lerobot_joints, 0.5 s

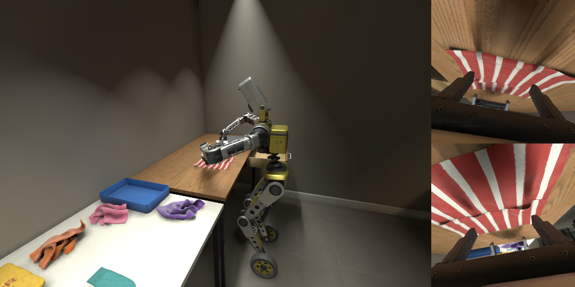R joints 98 52 -118 111 -59 38 -54, 401 -98 884, -1 64 -77, -100 -1 0, 105. L joints 76 50 -91 110 -78 49 -39, 410 69 880, 1 -63 -77, 100 2 0, 106. Torso joints 380. Base. Camera -75 1284 1430, 33 -90 -29, -94 -34 -3
{"right_j1.pos": 98.4, "right_j2.pos": 52.5, "right_j3.pos": -118.1, "right_j4.pos": 111.2, "right_j5.pos": -59.1, "right_j6.pos": 38.1, "right_j7.pos": -54.3, "right_grip.pos": 95, "left_j1.pos": 76.5, "left_j2.pos": 50.3, "left_j3.pos": -91.0, "left_j4.pos": 109.6, "left_j5.pos": -78.0, "left_j6.pos": 49.2, "left_j7.pos": -39.1, "left_grip.pos": 96, "t1.pos": 379.6, "forward.pos": 0.0, "left.pos": 0.0, "turn_left.pos": 0.0}

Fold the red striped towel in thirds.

{"right_j1.pos": 101.8, "right_j2.pos": 48.0, "right_j3.pos": -115.3, "right_j4.pos": 101.9, "right_j5.pos": -58.0, "right_j6.pos": 52.6, "right_j7.pos": -63.4, "right_grip.pos": 26, "left_j1.pos": 81.5, "left_j2.pos": 46.0, "left_j3.pos": -90.6, "left_j4.pos": 110.2, "left_j5.pos": -77.5, "left_j6.pos": 58.4, "left_j7.pos": -42.0, "left_grip.pos": 30, "t1.pos": 379.6, "forward.pos": -0.2, "left.pos": 0.0, "turn_left.pos": 0.0}
